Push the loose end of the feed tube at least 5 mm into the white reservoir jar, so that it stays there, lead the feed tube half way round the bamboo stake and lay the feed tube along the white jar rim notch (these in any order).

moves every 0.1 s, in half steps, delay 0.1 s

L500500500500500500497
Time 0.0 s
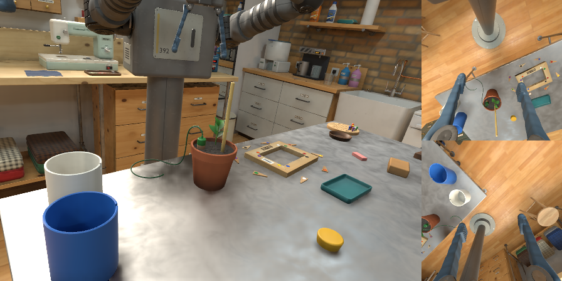C521 R397497364500600500401500489124e457462414 L489510446500600500599500511124e566458477

R487500494500498500500 L497500497500492500500
R470500483500494500500 L493502491498482499489
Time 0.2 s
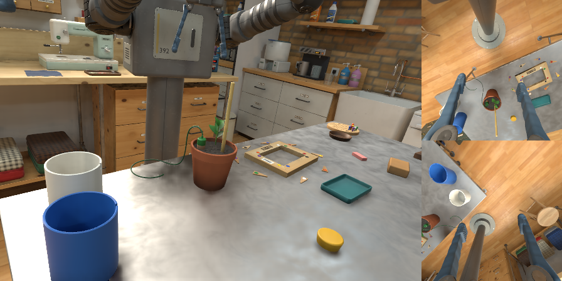C521 R397497364500600500401500489124e457462414 L489510446500600500599500511124e566458477

R444500468500488500500 L488506481496462499500
R420500455500484500500 L480510472493442495491
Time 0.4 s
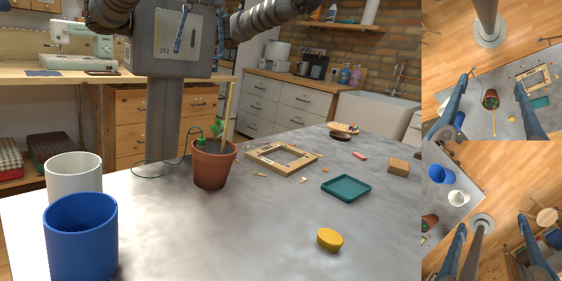C521 R395497363500600500401500488124e455462413 L489510446500600499599500516113e565458477

R404500447500480500500 L476514464491424495500
R395500442500478500500 L472518459489412496493e462516468
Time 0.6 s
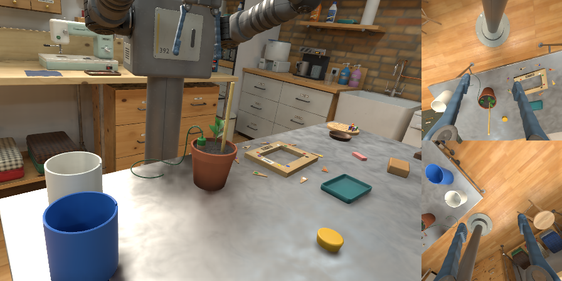C521 R390497360500600500401500484124e450461410 L488511444501600498596500527105e564459475

R402500447498480499500 L473522457488406498500e463524466
R420500455498484499500 L475526455485404499492e463528466
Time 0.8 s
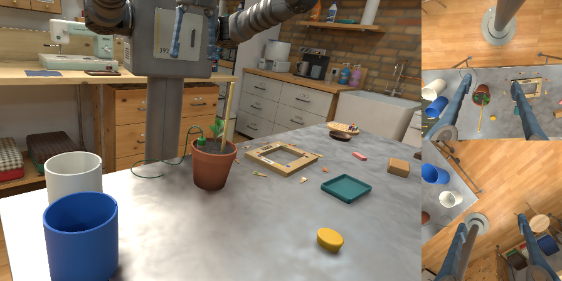C521 R380497355500600501403500477124e442460407 L485512440504600495584499554098e561459473

R445502470497488501500 L477528456485404499500e464528469
R470500483 L479532457485402501493e466530469
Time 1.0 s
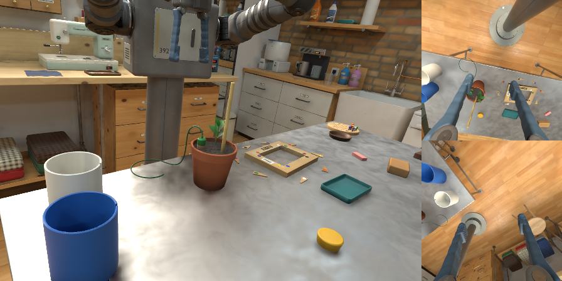C521 R374497351501600501404501473124e433459404 L483514437505600493567501574090e558461470

L483534458483402500500e467532472
L483538458482404502493e469536472
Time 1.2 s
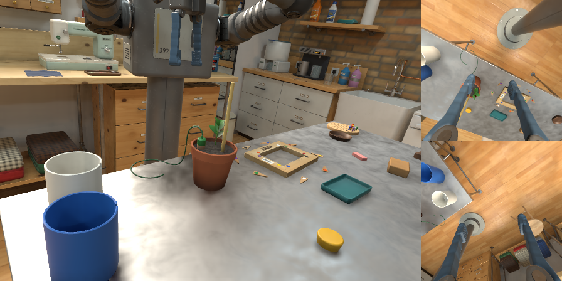C521 R371497350500600501404500471124e430459403 L482517433507599491546505589083e555463468

R498500499 L485540459480404504500e471540473
L487542459479404505493e473544476
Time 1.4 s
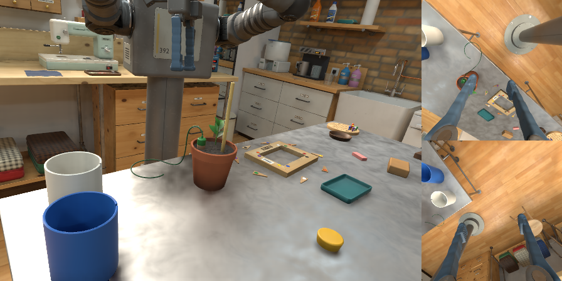C521 R371497350500600500404500471124e430460403 L480520430510599489521509597076e552466465

L490544461477404505500e474546476
L493546459477404507493e474548478
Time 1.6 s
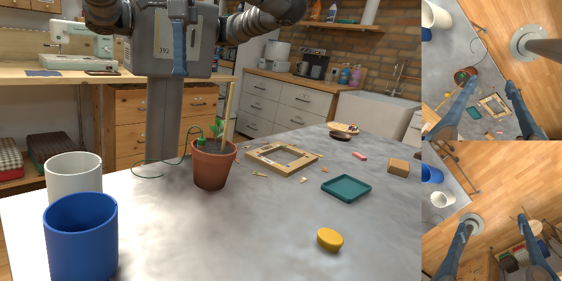C521 R371497350500600500404500471124e430460403 L479523427512598486495515599069e550469463

L494550462475406506500e475546481
L496552463474406508494e478536484
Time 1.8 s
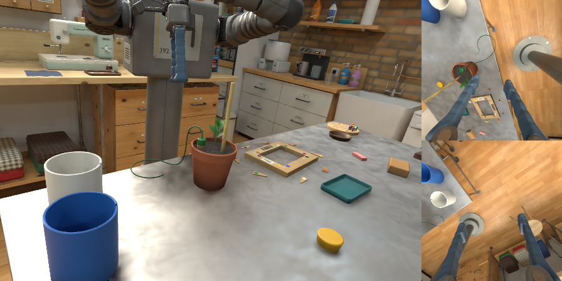C521 R371497350500600500404500471124e430460403 L479527423514598483469520593062e548473462

L498554463473406510500e481524489
L500554464471406511494e482518490
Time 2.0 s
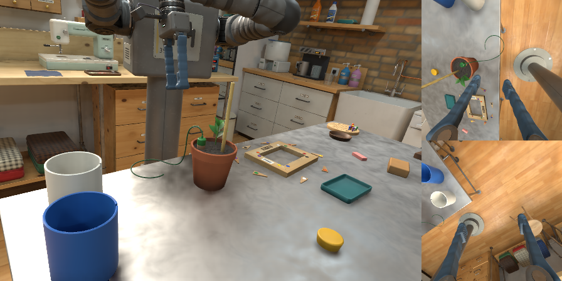C521 R371497350500600500404500471124e430460403 L478531421517597481446525580056e546476460

L504556465470406513500e484512492
L506558466468408512495e484514492
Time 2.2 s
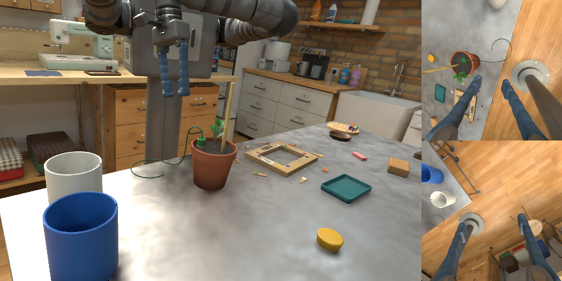C521 R371497350500600500404500471124e430460403 L478535418519596478427529562050e545478459

L507560467468408514500e486510493
L509562467467408516494e485506495
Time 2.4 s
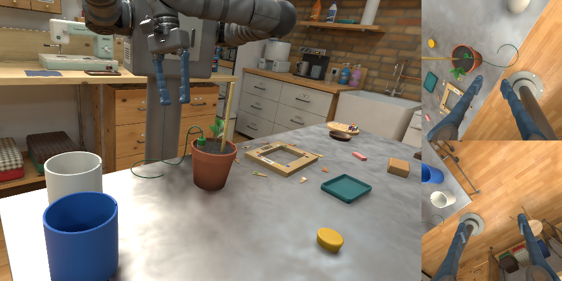C521 R371497350500600500404500471124e430460403 L479540415522594475413531539045e543479459

L511562468464408517500e487508494
L513562469464410517496e485508495
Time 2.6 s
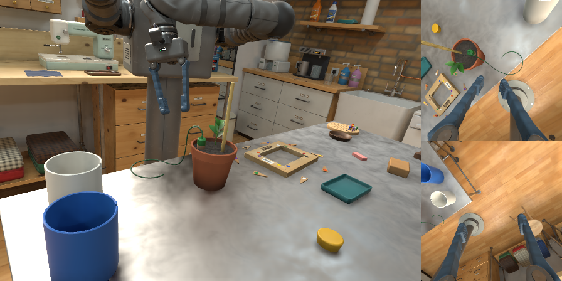C521 R371497350500600500404500471124e430460403 L479543413524593474407530520039e542480458

L517566470462410518500e485510495
L521572471461412520497e487516494
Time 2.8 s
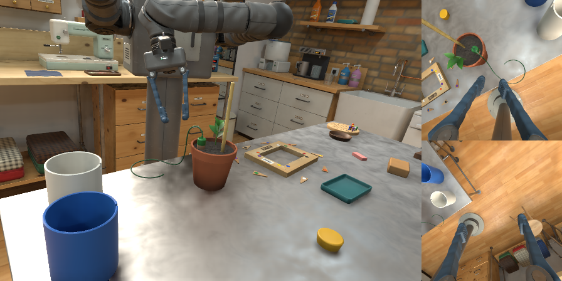C521 R371497350500600500404500471124e430460403 L480548410527592471404526494035e541480458

L524576473462418518500e489518494
L523574476464426517500e489524494
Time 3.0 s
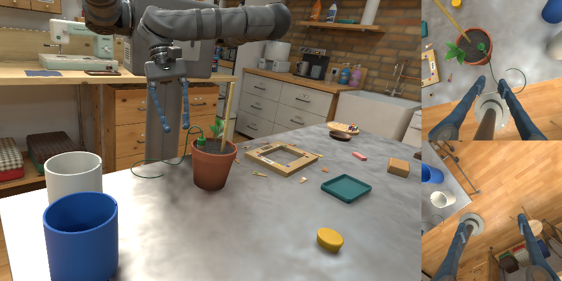C521 R371497350500600500404500471124e430460403 L482555408530590468409517462032e540481457

L519562481471442515500e491524495
L513546488479458512500e495518496
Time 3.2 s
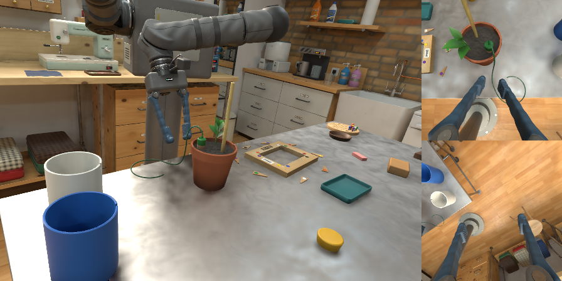C521 R371497350500600500404500471124e430460403 L484561405533588466418509444032e539483457

L509528493487474508500e496508499
L506514496492486504500e494496498
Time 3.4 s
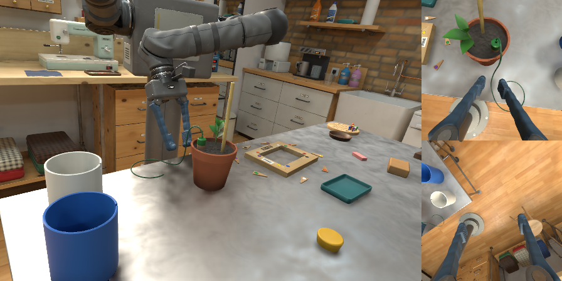C521 R371497350500600500404500471124e430460403 L485565405534587465424503435032e538485456

Le496492499
hold
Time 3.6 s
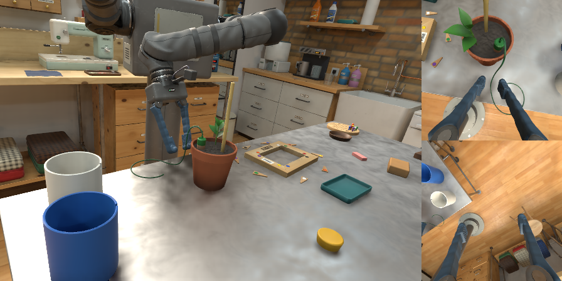C521 R371497350500600500404500471124e430460403 L485566404534587464427501432032e538485456

hold
L500502500
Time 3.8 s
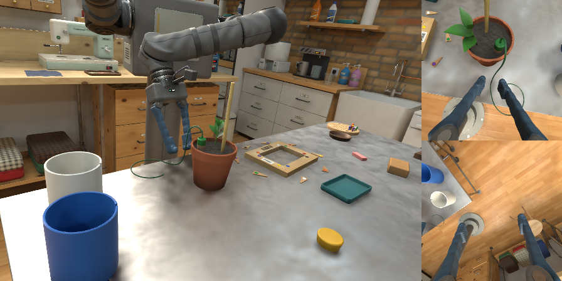C521 R371497350500600500404500471124e430460403 L485566404534587464427500431032e537484456

hold
hold
L500502500500500500496
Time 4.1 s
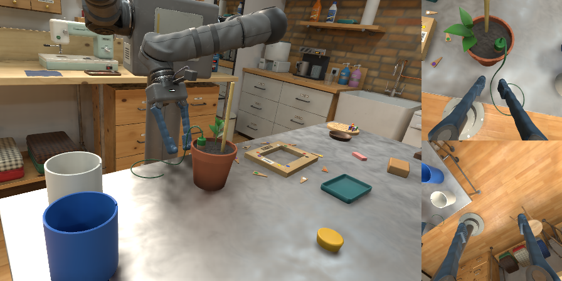C521 R371497350500600500404500471124e430460403 L485566404534587464427500432032e537484456

L504514495
L510530491500498500494
L513542486
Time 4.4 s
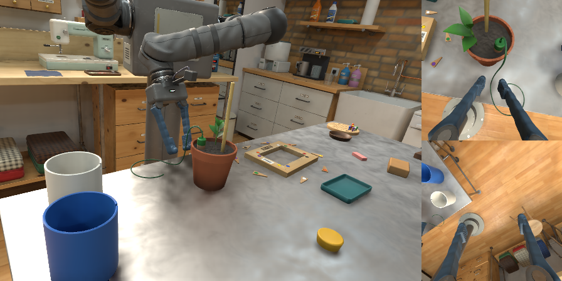C521 R371497350500600500404500471124e430460403 L486566404534587464427500431032e537484456

L514546484498500499494
L513542486
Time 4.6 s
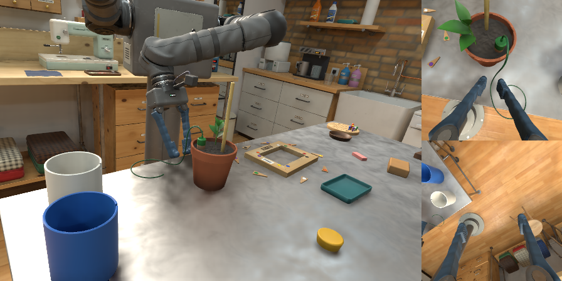C521 R371497350500600500404500471124e430460403 L487570403535587464428500431026e537487456

L512536489
L507524492499500502500
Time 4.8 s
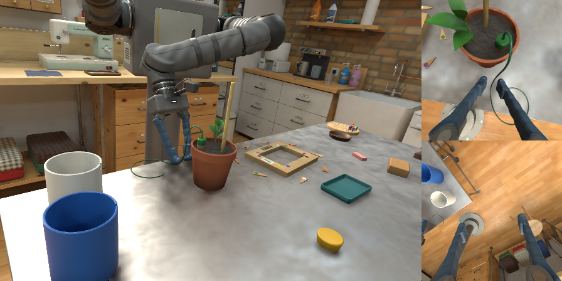C521 R371497350500600500404500471124e430460403 L488573402535586464428500431025e537489456

hold
hold
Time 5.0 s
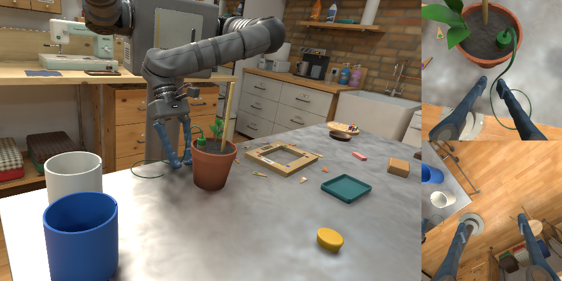C521 R371497350500600500404500471124e430460403 L488576401535586464427500431025e538491456

L500502500500500500476
L500500500
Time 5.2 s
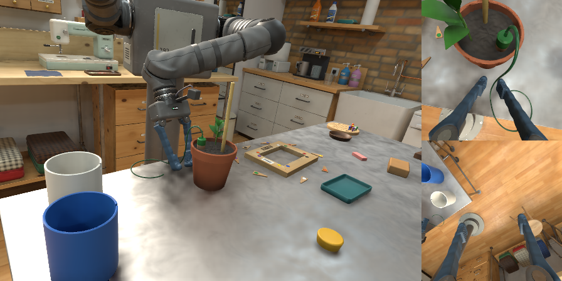C521 R371497350500600500404500471124e430460403 L489576401534587464428500431025e538491456

hold
hold
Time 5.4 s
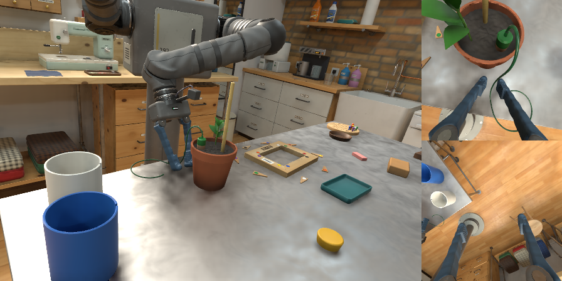C521 R371497350500600500404500471124e430460403 L489576401534587464428500431025e538491456

hold
hold
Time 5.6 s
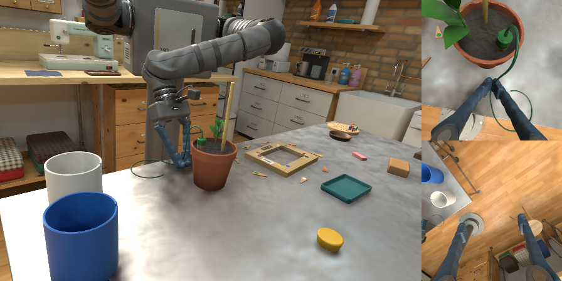C521 R371497350500600500404500471124e430460403 L489576401534587464428500431000e538491456

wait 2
L497482503502502501500
L493464508506506502500
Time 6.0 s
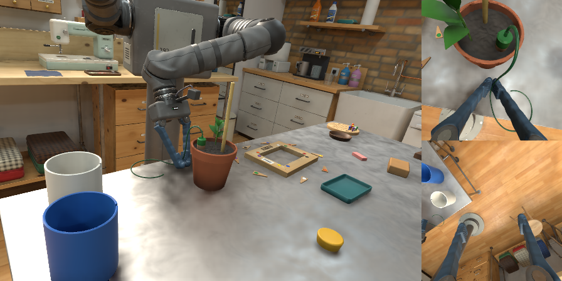C521 R371497350500600500404500471124e430460403 L489576401534587464428500431000e538491456

L490440511510510501500
L489426513514514503500
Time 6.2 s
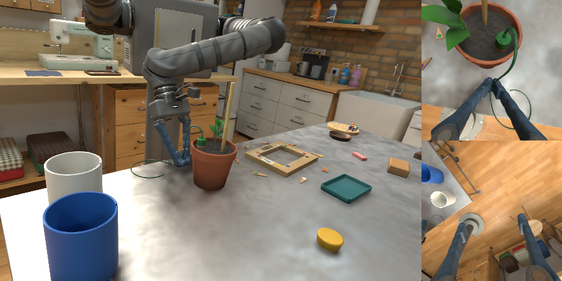C521 R371497350500600500404500471124e430460403 L488574401534587464427500432000e538490456

L489412513518518504500
L490406509523524506500
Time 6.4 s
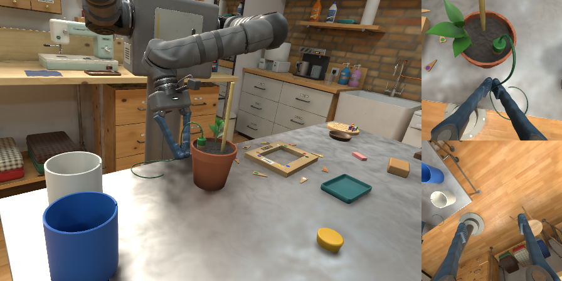C521 R371497350500600500404500471124e430460403 L487569402532588466425502434000e539486457

L494404504526528509500
L499408497530532511500
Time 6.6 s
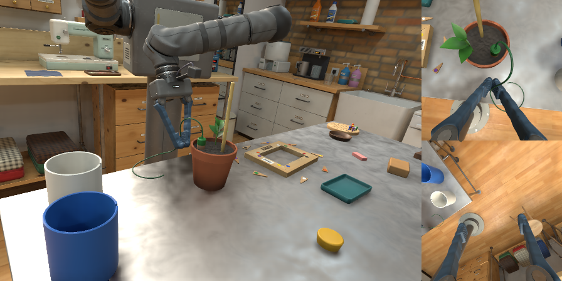C521 R371497350500600500404500471124e430460403 L486562403529590469421504439000e541481458

L505416491529534514500
L509424486528536516500
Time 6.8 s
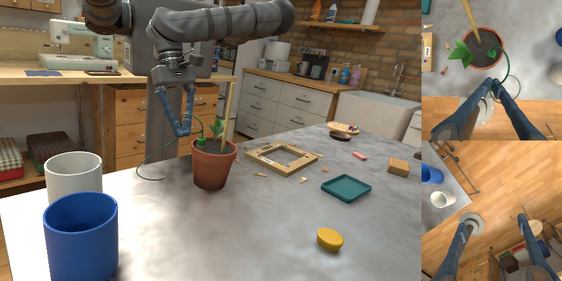C521 R371497350500600500404500471124e430460403 L486554403525593474416507446000e543477459

L513432481528536518500
L515438476528538518500
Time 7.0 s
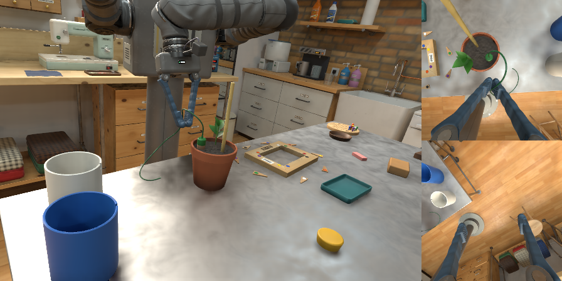C521 R371497350500600500404500471124e430460403 L487548402519596479411508455000e545474460

L518440472524540517500
L519442469519542517500
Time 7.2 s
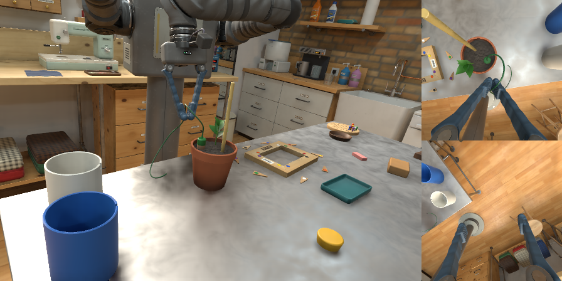C521 R371497350500600500404500471124e430460403 L488543401512598485407506465000e546472461

L523442466516544516500
L526442462511546512500
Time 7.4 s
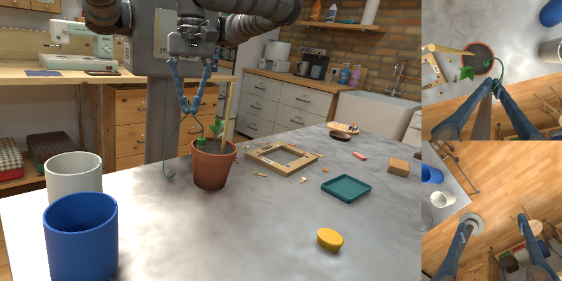C521 R371497350500600500404500471124e430460403 L490538398506599490403504476000e546470462

L527440459506546508500
L530440456499548504500
